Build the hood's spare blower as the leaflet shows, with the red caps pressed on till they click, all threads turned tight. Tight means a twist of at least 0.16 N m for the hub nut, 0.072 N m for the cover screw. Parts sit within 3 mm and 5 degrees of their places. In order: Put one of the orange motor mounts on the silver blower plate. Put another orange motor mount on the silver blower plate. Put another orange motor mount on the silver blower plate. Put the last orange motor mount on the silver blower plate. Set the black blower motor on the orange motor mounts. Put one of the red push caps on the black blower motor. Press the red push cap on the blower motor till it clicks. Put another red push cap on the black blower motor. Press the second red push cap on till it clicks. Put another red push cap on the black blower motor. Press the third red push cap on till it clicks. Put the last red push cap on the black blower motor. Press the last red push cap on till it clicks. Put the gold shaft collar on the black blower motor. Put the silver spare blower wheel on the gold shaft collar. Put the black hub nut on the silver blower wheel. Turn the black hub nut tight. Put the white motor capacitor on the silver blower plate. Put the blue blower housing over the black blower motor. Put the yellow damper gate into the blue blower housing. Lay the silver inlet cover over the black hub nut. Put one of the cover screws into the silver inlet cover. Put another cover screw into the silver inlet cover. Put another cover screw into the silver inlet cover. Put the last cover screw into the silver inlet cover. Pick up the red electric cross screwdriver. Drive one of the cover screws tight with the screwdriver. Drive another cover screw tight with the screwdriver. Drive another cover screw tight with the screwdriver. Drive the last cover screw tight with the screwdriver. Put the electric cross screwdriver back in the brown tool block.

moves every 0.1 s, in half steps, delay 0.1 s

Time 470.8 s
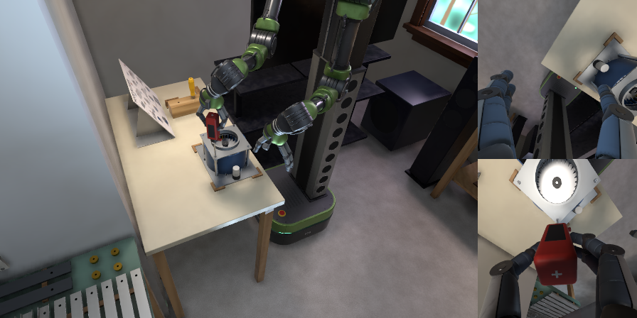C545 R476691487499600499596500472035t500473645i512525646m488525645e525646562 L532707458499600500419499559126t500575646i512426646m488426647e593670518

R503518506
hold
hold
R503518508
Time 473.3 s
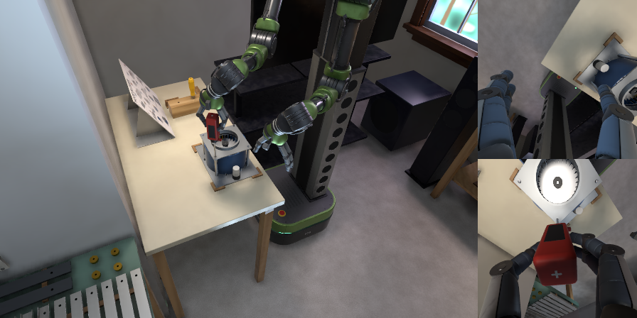C545 R476692487499600499596501474035t500473645i512525645m488526645e526647562 L532707458499600500419499559126t500575646i512426646m488426647e593670518

R503514506500484498500
R503510508500480498500
R503508508500480500500
R503502508
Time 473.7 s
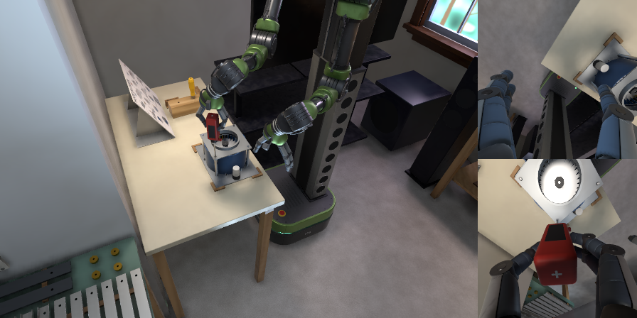C545 R476692487500600499598500480035t500473645i512525645m488526645e526648563 L532707458499600500419499559126t500575646i512426646m488426647e593670518

R503496506
R503490504
R503486504
hold
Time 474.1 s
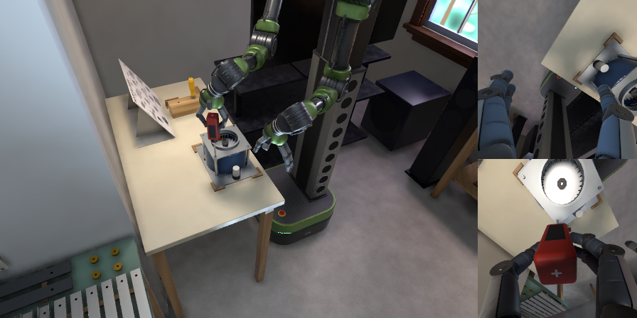C545 R476691487499600499599500486035t500473645i512525646m488526645e526649565 L532707458500600500419499559126t500575646i512426646m488426647e593670518

R503490504500500498500
hold
hold
R500498502500500500500
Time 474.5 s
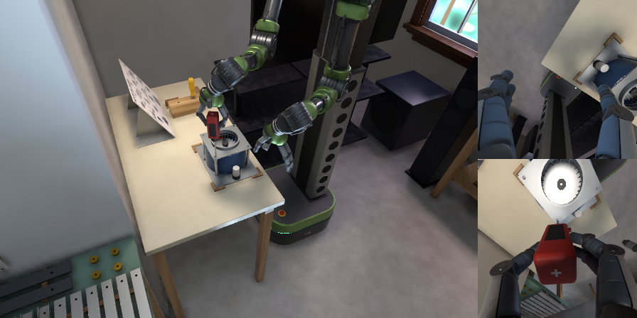C545 R476690487500600499599500486035t500473645i512525646m488526645e526649565 L532707458499600500419499559126t500575646i512426646m488426647e593670518

hold
hold
R503488504
R503476504
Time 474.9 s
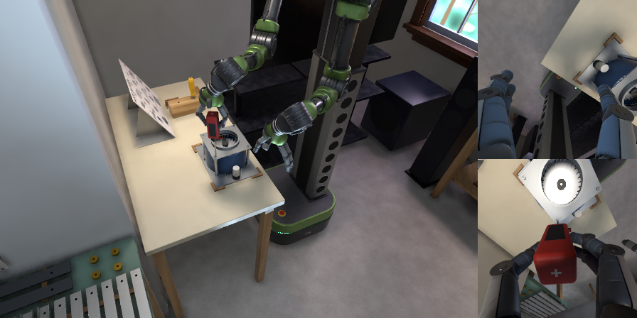C545 R476690487500600499599500486035t500473645i512525646m488526645e526649564 L532707458500600500419499559126t500575646i512426646m488426647e593670518

R507458507500498500500
R515448510500494500500
R541454523500486500500
R569466535500478500500
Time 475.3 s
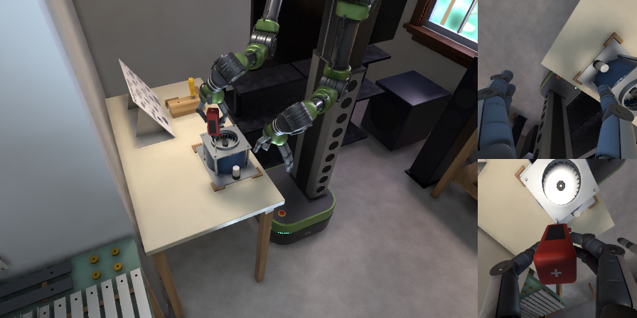C545 R477685488500600499599500487035t500473645i512525646m488526645e526648564 L532707458500600500419499559126t500575646i512426646m488426647e593670518

R599482547500470500500
R618488555500464500500
R627492560500462500500
R625496562500462500500
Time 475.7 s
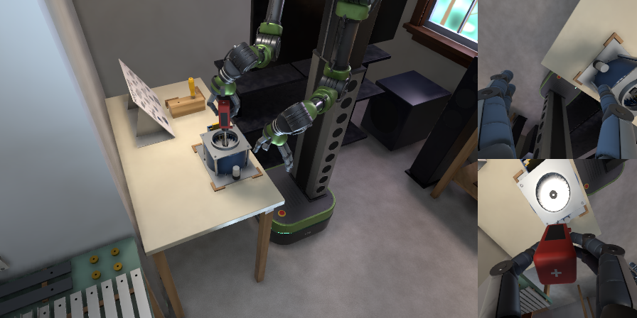C545 R489680493500600499600500500035t500473645i512525646m488526645e533655571 L532707458500600500419499559126t500575646i512426646m488426647e593670518

R608508554500466500500
R587522545502472498500
R556532529502482498500
R533534518
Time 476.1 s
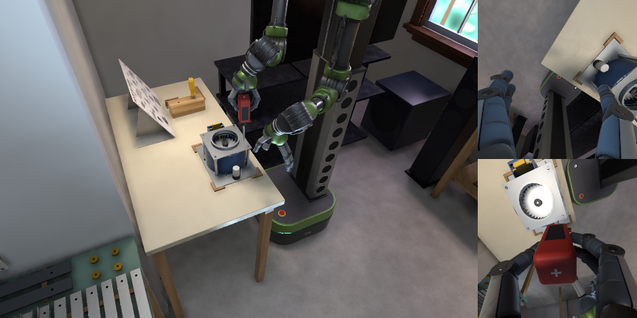C545 R507681502500600499598500519035t500473645i512525646m488526645e541662583 L532707458499600500419499559126t500575646i512426646m488426647e593670518

R513526508500496500500
hold
hold
hold
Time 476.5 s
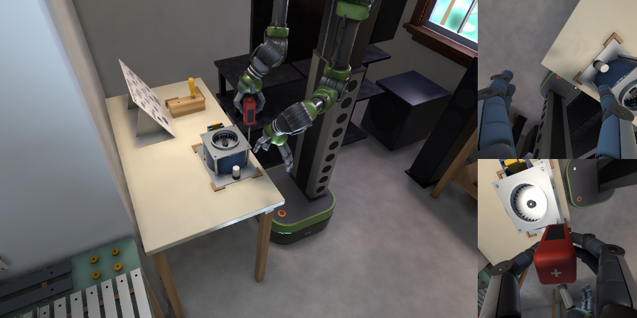C545 R511685503500600500597500524035t500473645i512525646m488526645e543663587 L532707458500600500419499559126t500575646i512426646m488426647e593670518

hold
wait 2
R502506502
R502512502
R502518502498500502500
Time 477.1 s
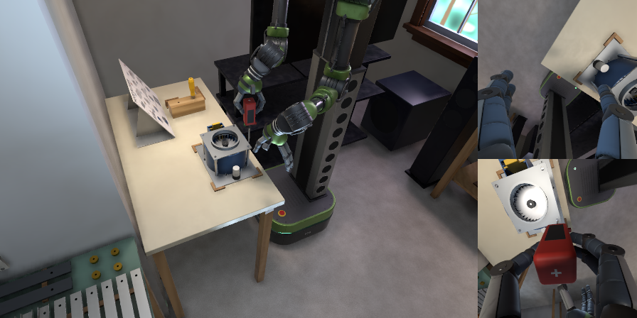C545 R511686503500600500597500524035t500473645i512525646m488526645e543664587 L532707458500600500419499559126t500575646i512426646m488426647e593670518

R502518502
R500514502
hold
R500502502
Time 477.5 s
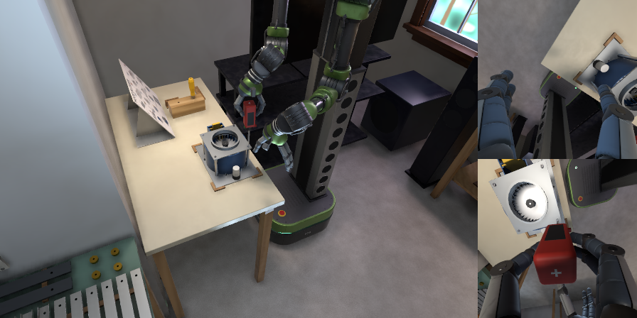C545 R511689503499600499597501524035t500473645i512525646m488526645e543664588 L532707458500600500419499559126t500575646i512426646m488426647e593670518

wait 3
R500500502
R500502502
R500504502
R501508504
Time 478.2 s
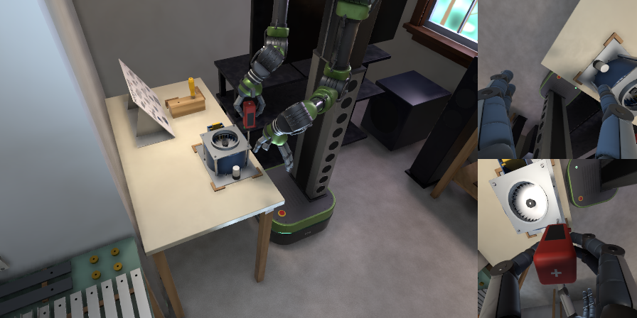C545 R511689503499600499597501524035t500473645i512525646m488526645e543664588 L532707458500600500419499559126t500575646i512426646m488426647e593670518

R503514504
R503518504
R503518504
R503518504
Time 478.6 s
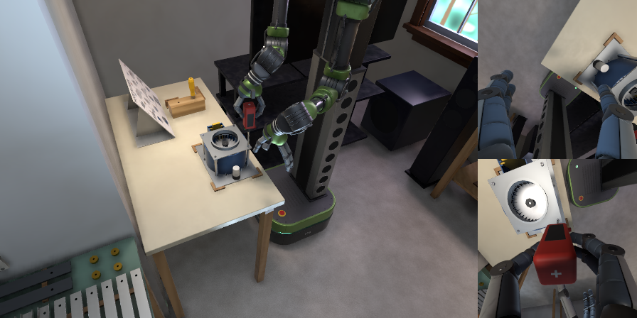C545 R511690503499600499597501524035t500473645i512525646m488526645e543664588 L532707458499600500419499559126t500575646i512426646m488426647e593669518

R501518504t500533486i500473490m500473490
R501518504
hold
hold
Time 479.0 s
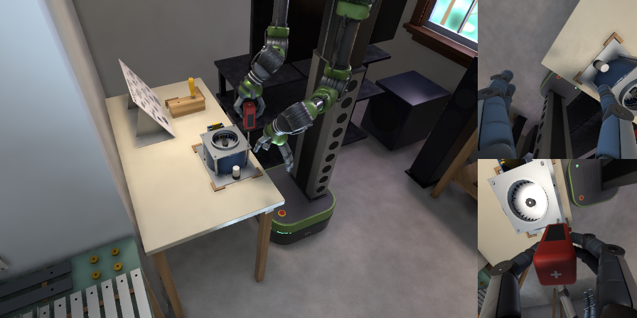C545 R511691503499600498597501524035t500473645i512525645m488525645e543664588 L532707458499600500419499559126t500575646i512426646m488426647e593669518

R501518506
hold
hold
R503518506
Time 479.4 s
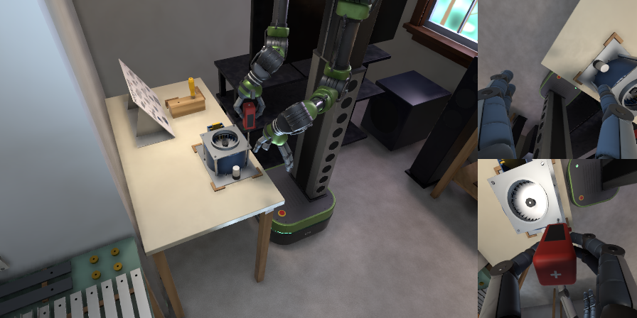C545 R511691503499600499597501524035t500473645i512525645m488525645e543664588 L532707458499600500419499559126t500575646i512426646m488426647e593670518

hold
R503518506
hold
hold
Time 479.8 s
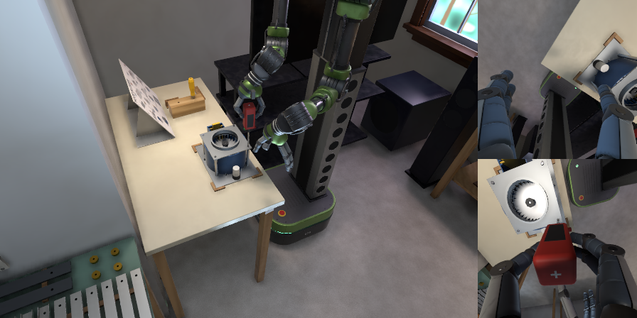C545 R511691503499600499597501524035t500473645i512525645m488525645e543664588 L532707458499600500419499559126t500575646i512426646m488426647e593670518

R501518506
hold
R501518506
R503518506
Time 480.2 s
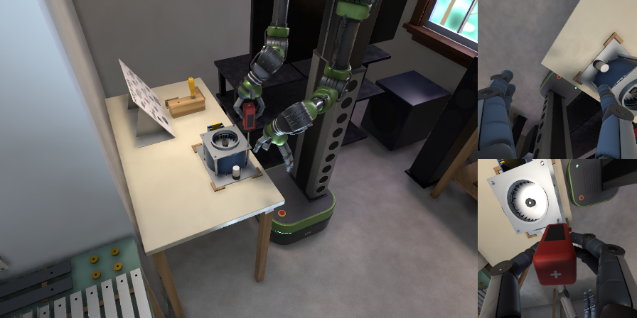C545 R511691503499600499597501524035t500473645i512525645m488525645e543664588 L532707458499600500419499559126t500575646i512426646m488426647e593670518

hold
R503518506
hold
hold
